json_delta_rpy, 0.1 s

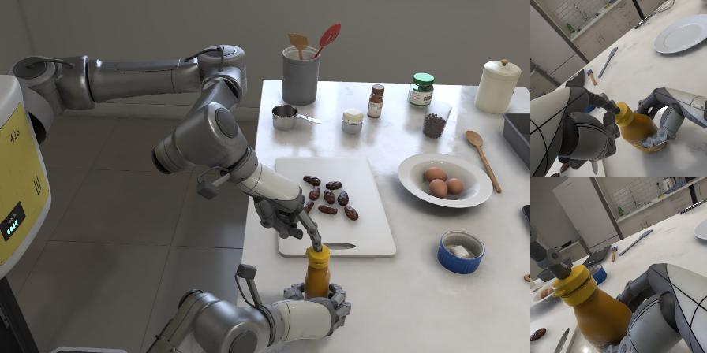R 685 -80 990, 18 86 -47, 98 -20 0, 38, tips 14 22 134, 24 76 135, 6 77 135, -11 76 132. L 608 -58 1090, 1 0 -100, -100 0 -1, 0, tips 27 -85 102, 31 -120 131, 6 -43 71, -11 -41 64. Camera 610 -676 1683, -3 80 -59, 100 5 1

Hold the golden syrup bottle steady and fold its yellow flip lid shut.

{"right": {"grip": 0.22, "thumb": {"thumb_x": -0.4, "thumb_y": -4.0, "thumb_z": 1.2}, "index": {"index_x": 0.6, "index_y": 4.0, "index_z": 1.0}, "middle": {"middle_x": 0.0, "middle_y": 3.6, "middle_z": 1.0}, "ring": {"ring_x": 0.0, "ring_y": 4.2, "ring_z": 0.9}}, "left": {"position": {"x": -0.4, "y": -0.1, "z": 2.3}}}
